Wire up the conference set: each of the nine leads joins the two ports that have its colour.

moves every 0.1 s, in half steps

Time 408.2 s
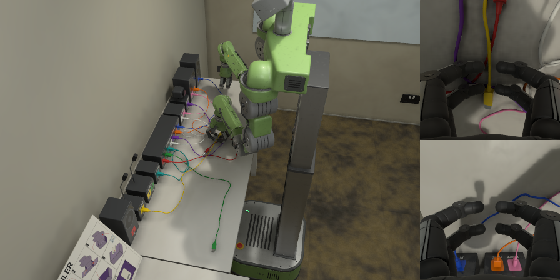C544 R511831707500600500477500403014t519485631i518515631m482515631r482485631e545780639 L495849613487599501411488545014t519515631i518485630m482485631r482515631e528786538

hold
hold
hold
Lt500495500i500505500m500504500r500495500
hold
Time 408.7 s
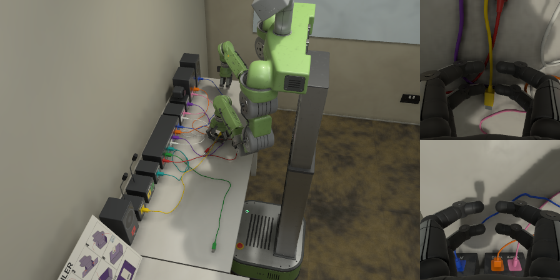C544 R511831707500600500477500403014t519485631i518515631m482515631r482485631e545780639 L495849613487599502411488545012t519514631i518486630m482486630r482514631e528786538

Li500505500m500504500r500495500
Lt500496500i500505500m500504501r500495500
Lt500496500i500505500m500504501r500495500
Li500505500m500505500r500495500
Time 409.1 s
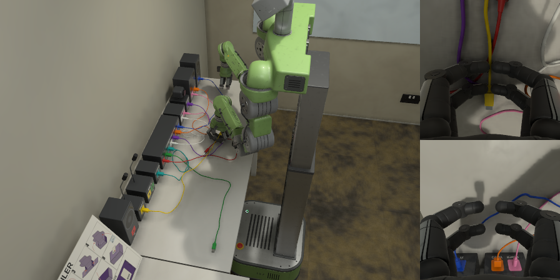C544 R511831707500600500477500403014t519485631i518515631m482515631r482485631e545780639 L495849613487599502411488545000t519508631i518492631m482491631r482509631e528786538

Lt500496500i500505500m500499500r500500499
Lt500495499i500506499m500499499r500500499
L501500497t500494499i500506499
Lt500496496i500507495m500506497r500493497
